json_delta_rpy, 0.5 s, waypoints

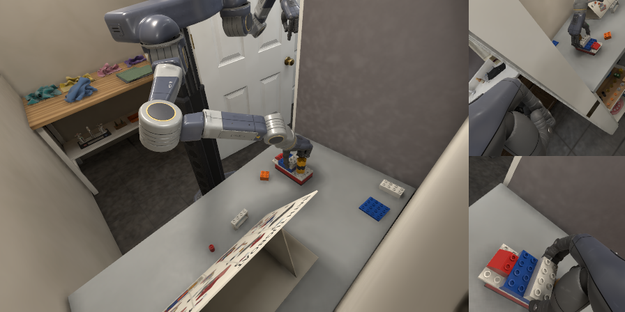R 473 -123 66, 3 0 -100, 35 94 1, 57, tips 15 9 124, 24 81 125, 6 81 124, -10 43 56, -22 41 51. L 279 301 349, 1 0 -100, -77 64 -1, 0, tips 21 -44 80, 17 -48 125, 6 -43 75, -10 -41 66, -23 -38 59. Base. Camera 649 -700 651, -45 58 -67, 85 51 -13

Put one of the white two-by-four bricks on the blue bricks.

{"right": {"position": {"x": 0.8, "y": -2.3, "z": -0.1}, "rotation": {"roll": -0.5, "pitch": 0.7, "yaw": 0.2}, "grip": 0.46, "thumb": {"thumb_x": 0.5, "thumb_y": 5.8, "thumb_z": 0.0}, "index": {"index_x": -0.2, "index_y": -2.0, "index_z": 0.0}, "middle": {"middle_x": -0.1, "middle_y": -2.1, "middle_z": -0.2}, "ring": {"ring_x": -0.5, "ring_y": -0.5, "ring_z": 0.6}, "little": {"little_x": 0.4, "little_y": 0.0, "little_z": 0.0}}, "left": {"position": {"x": 4.0, "y": -0.3, "z": -0.5}, "rotation": {"roll": 0.0, "pitch": 0.1, "yaw": 0.0}, "thumb": {"thumb_x": 0.8, "thumb_y": -0.8, "thumb_z": 0.4}, "index": {"index_x": -0.2, "index_y": 0.0, "index_z": 0.3}, "middle": {"middle_x": -0.1, "middle_y": 0.2, "middle_z": 0.1}, "ring": {"ring_x": 0.0, "ring_y": 0.2, "ring_z": 0.2}, "little": {"little_x": 0.1, "little_y": 0.0, "little_z": -0.1}}, "base": {"forward": 0.1, "left": 0.2, "turn_left": 0.0}}
